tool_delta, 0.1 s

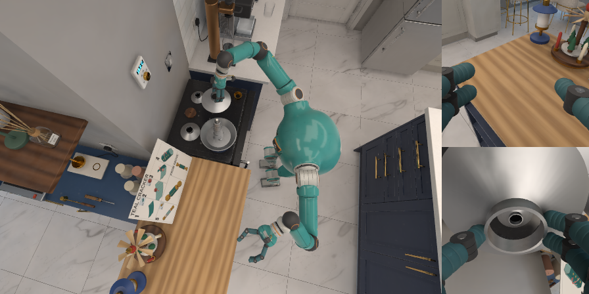R -53 934 622, -21 97 -13, 32 -6 -95, 51, tips 0 -35 145, 12 33 147, -12 33 146. L 85 976 -140, -80 32 -51, -54 1 84, 74, tips 0 46 146, 12 -45 146, -12 -45 147. Base. Camera 2135, -3 95 33, 100 3 0

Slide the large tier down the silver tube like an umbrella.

R485534464499500494485t500511498i500492499m500492499 L500500500500500500501t500500500i500499500m500500500 B500500500
